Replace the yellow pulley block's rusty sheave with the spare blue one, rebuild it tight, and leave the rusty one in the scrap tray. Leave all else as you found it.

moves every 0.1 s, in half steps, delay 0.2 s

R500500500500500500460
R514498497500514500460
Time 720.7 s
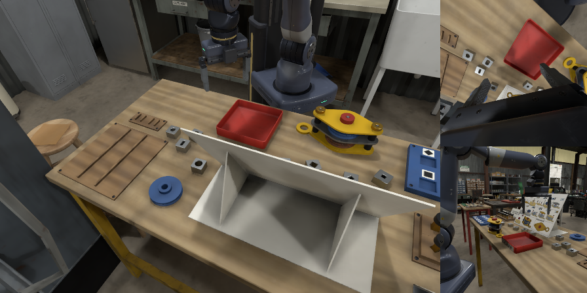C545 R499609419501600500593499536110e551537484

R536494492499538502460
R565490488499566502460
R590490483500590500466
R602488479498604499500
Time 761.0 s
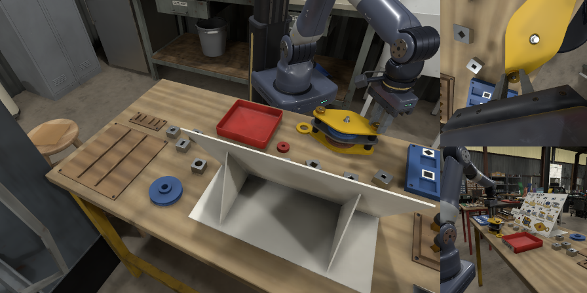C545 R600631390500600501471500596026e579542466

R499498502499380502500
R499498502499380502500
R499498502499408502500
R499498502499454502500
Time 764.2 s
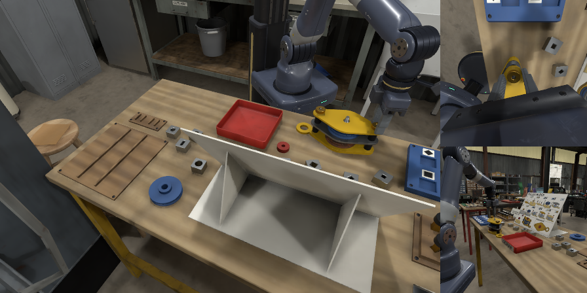C545 R600631390500600500469500405036e579542467

R497500501500570500500
R499500502500526500500
hold
hold
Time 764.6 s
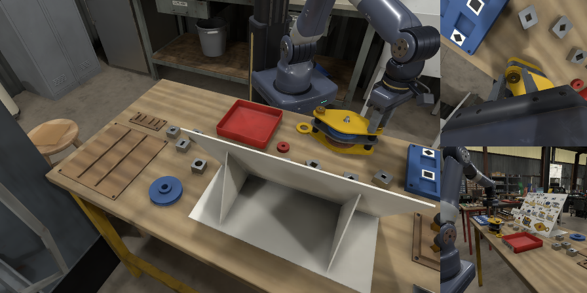C545 R600631390500600500413500452036e579542466

R499498502500450500464
R499498502500400500500
R497498501500382500500
R497500501502380501500
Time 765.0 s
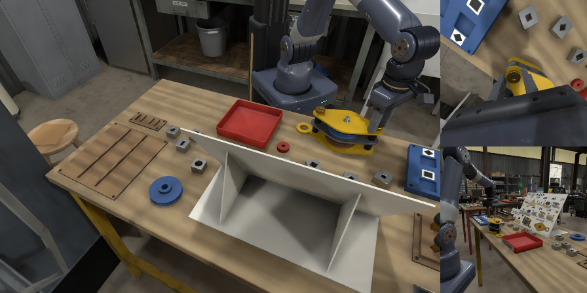C545 R600631390500600500419500441036e579542467

R500500500502380501500
R500498500500380500500
R499498502500380500500
R497498501499378502500
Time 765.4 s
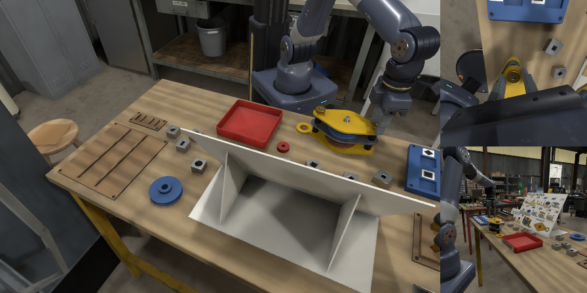C545 R600631390500600500496500400032e579542466

R497498501499382502500
R497498501502380501500
R497498501502380501500
R498498499501380503500
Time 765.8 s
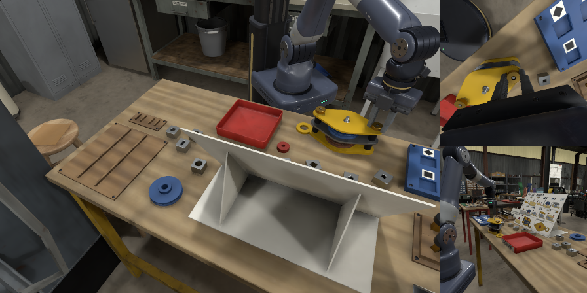C545 R600631390500600500575500434026e579542467

R498498499499380502500
R498498499499380502500
R498498499499382502500
R498498499499382502500
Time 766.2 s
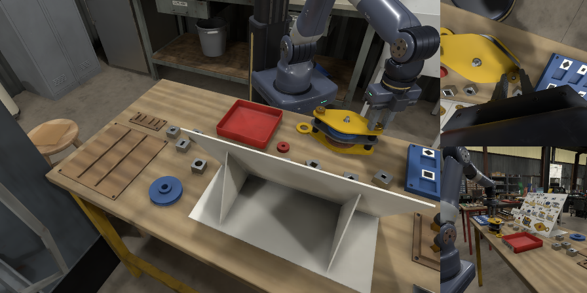C545 R600631390501600500598499519026e579542467

R498498499499380502500
R498498499498378503500
R500498500498380503500
R500498500499378502500
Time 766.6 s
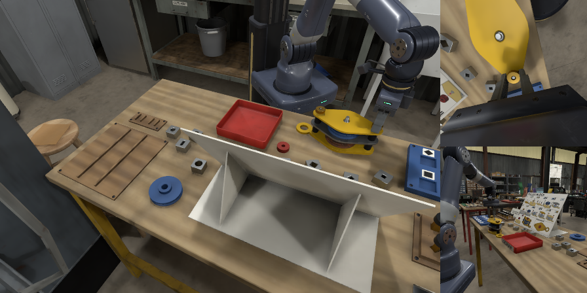C545 R600631390501600501547499588026e579542466

R500498500499378502500
R500498500499380502500
R500498500499380502500
R500498500500380500500
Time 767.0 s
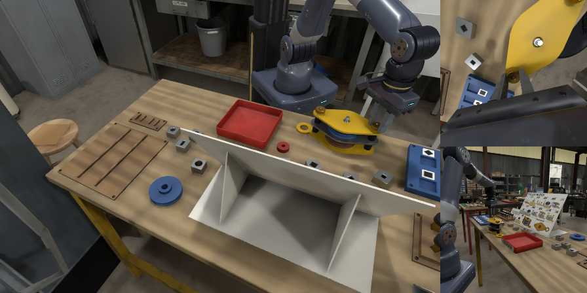C545 R600631390500600500460500592026e579542466

R500498500500380500500
R500498500499386502500
R500498500499428502500
hold
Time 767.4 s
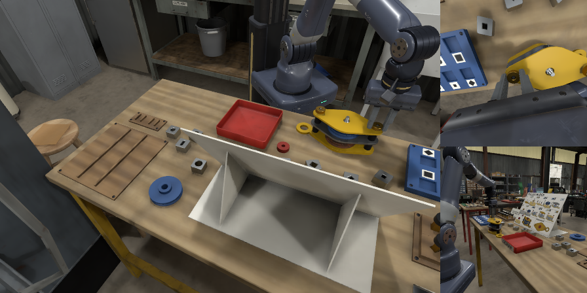C545 R600631390500600500403500526026e579542467

hold
hold
R499498502500550500515
R499498502500600500510
